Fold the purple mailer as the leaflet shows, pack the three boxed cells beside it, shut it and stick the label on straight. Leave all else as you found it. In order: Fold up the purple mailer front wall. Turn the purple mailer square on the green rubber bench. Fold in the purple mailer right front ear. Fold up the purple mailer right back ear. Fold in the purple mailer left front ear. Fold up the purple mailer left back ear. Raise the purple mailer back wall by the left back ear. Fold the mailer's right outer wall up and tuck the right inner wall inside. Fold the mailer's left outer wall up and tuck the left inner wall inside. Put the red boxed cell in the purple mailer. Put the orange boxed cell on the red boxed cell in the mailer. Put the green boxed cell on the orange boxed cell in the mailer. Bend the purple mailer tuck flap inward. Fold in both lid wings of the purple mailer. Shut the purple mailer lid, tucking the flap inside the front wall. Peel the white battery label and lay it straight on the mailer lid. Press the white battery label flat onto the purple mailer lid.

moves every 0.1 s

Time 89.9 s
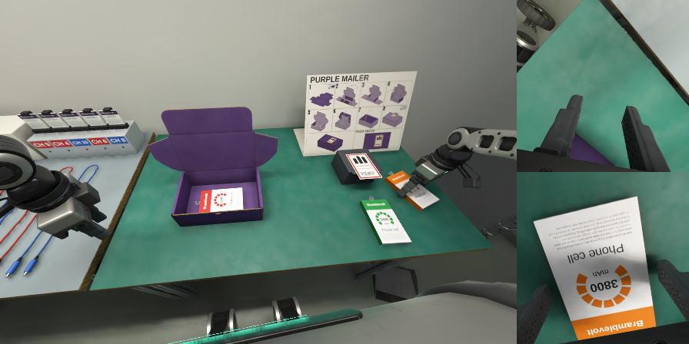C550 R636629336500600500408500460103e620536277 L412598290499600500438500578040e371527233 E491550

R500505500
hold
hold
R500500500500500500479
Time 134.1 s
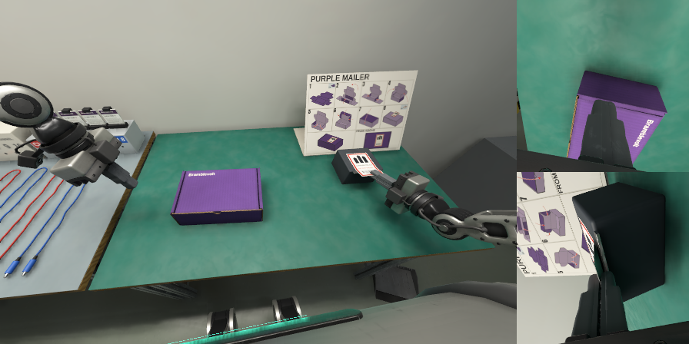C550 R593609339466526590503596473000e628534255 L425588312526597501495500600000e376518249 E491550

R500484497
R501480496
R501476496
R500474496
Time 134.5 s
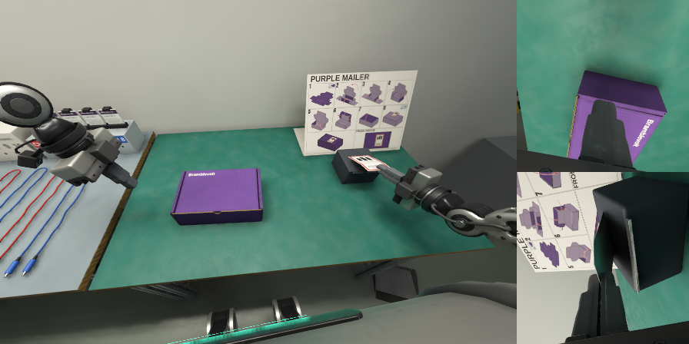C550 R594600338466527590503596473000e629530247 L425588312526597501495500600000e376518250 E491550

R500472496
R500474496
R500484497
hold
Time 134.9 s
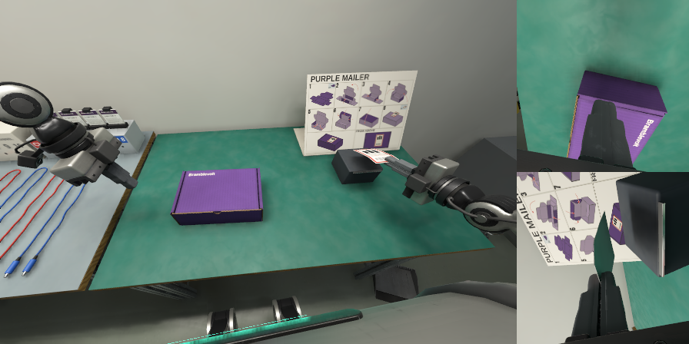C550 R594591336466527590503596473000e630526239 L425588312526597501495500600000e376518250 E491550

hold
hold
B496500499
B484500495
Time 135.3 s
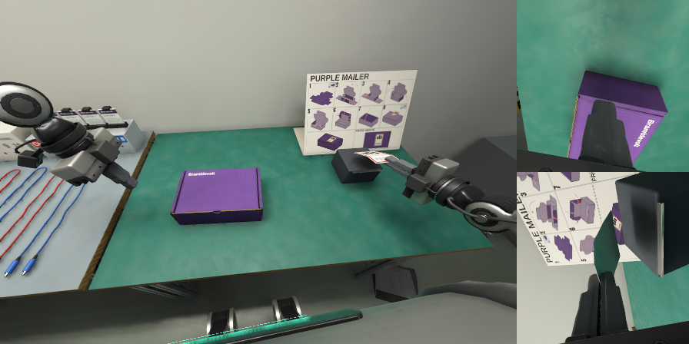C550 R594592336466527590503596473000e630526239 L425588312526597501495500600000e376518250 E491550

B468500489
B455501485
B449501483
B450501484
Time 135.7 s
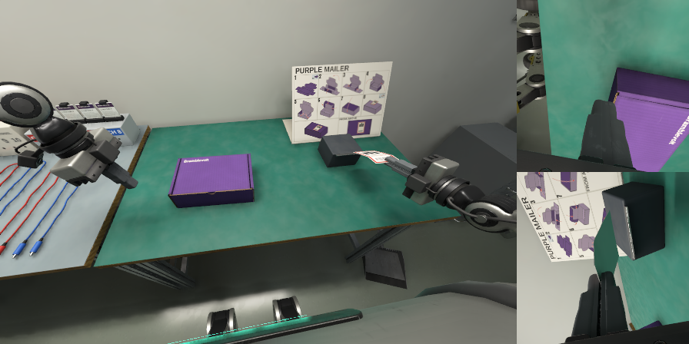C550 R594591337466526590503596473000e630526239 L425588312526597501495500600000e376518250 E491550

B458500487
B472500491
B488500496
hold
